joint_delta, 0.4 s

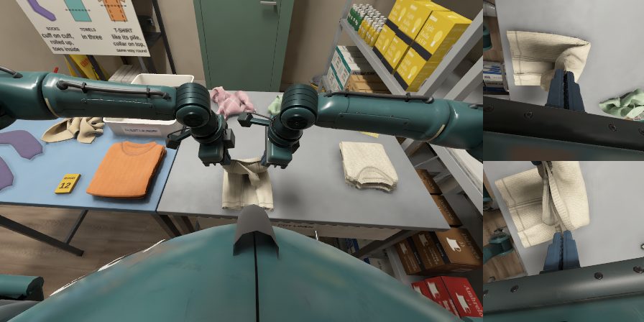R joints 81 31 -91 110 71 -75 -10, 439 -44 942, 20 18 -96, 98 -1 21, 2. L joints 90 35 -102 112 75 -65 -9, 439 63 940, 20 -20 -96, 98 2 20, 4. Torso joints 429. Base. Head 3 51. Camera 105 4 1351, 63 3 -78, 5 -100 0

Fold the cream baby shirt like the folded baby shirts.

R471517456606330499619499 L471511462606301493649497
